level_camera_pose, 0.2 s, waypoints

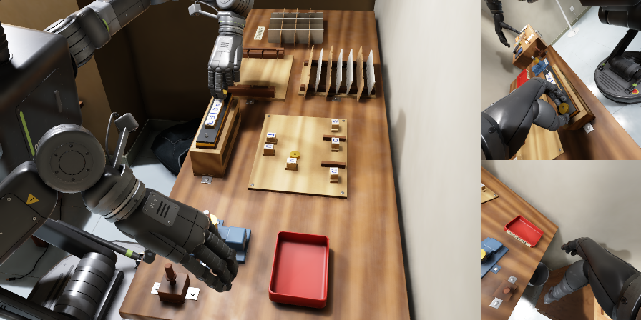R -101 487 348, 0 100 0, 98 0 -19, 96, tips 15 -12 123, 21 106 124, 4 106 125, -13 107 122, -28 104 102. L -79 565 920, 0 100 0, 28 0 96, 24, tips 14 -27 124, 24 -67 126, 6 -64 125, -10 -41 56, -22 -42 51. Base. Camera 1480, -4 66 75, 100 6 0
R475622337500600500598500481096t500500500i500500500m500500500r500500500l500500500 L480641480500600500528500596024t500500500i500500500m500500500r500500500l500500500 B500500500

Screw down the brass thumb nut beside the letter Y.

L480641480500600500490500599024t501500500m500498500
